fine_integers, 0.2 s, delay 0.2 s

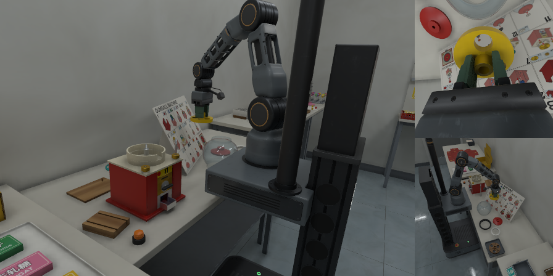R 412 -131 223, -1 0 -100, -4 100 0, 29. Base. Camera -221 855 464, 50 -82 -29, -85 -53 5
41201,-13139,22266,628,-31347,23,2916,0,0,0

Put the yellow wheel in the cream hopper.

39796,-3093,24407,1008,-31323,-15,0,-7,1,4
